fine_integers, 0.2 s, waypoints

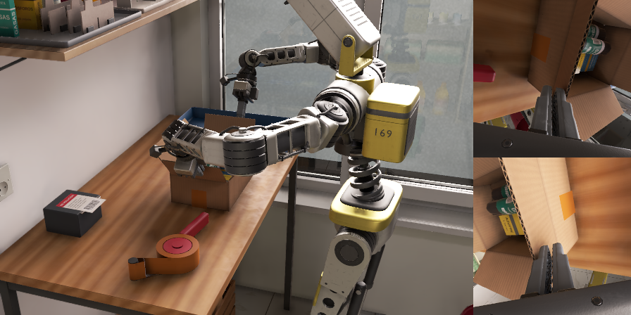R 444 -132 171, -7 52 -85, 12 -85 -52, 4. L 393 236 161, 9 -64 -77, 10 -76 64, 4. Base. Camera -324 1486 873, 39 -82 -42, -90 -43 0
44449,-13177,17081,-25897,-1765,450,399,39332,23592,16115,24389,1614,593,383,0,0,0

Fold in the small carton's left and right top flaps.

44104,-10428,18037,-26871,-1814,446,723,39775,21034,15814,24386,1632,608,694,23,14,2
